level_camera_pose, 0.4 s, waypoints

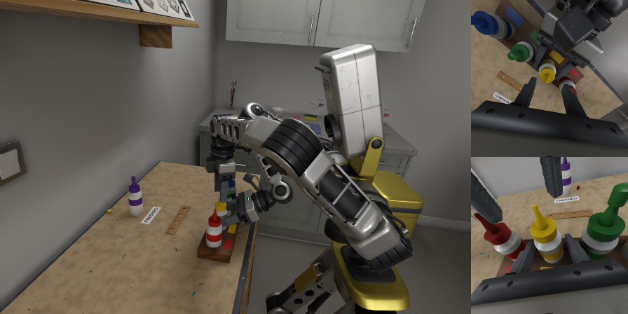R -15 524 711, -88 47 -2, -2 0 100, 60. L -18 431 705, 0 100 0, 31 0 -95, 51. Base. Camera 1481, 2 40 91, 100 -6 0
R496631428412547498498500600060 L495608426500600500531500405051 B500500500

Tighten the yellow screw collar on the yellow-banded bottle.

R496632428412548498498500600039 L496614428500600500593500464051 B501500500
